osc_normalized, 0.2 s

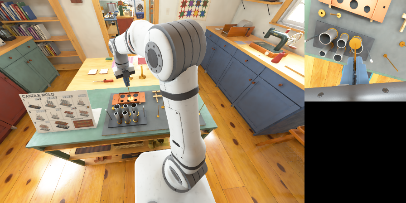R 525 235 321, 0 -1 -100, 37 -93 1, 3. Base. Head -7 49. Camera 1 141 739, 65 -8 -75, -12 -99 0

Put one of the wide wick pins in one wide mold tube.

[-0.070, 0.279, 0.058, 0.005, 0.000, 0.023, 1.00, 0.000, 0.000, 0.000, 0.000, 0.000]
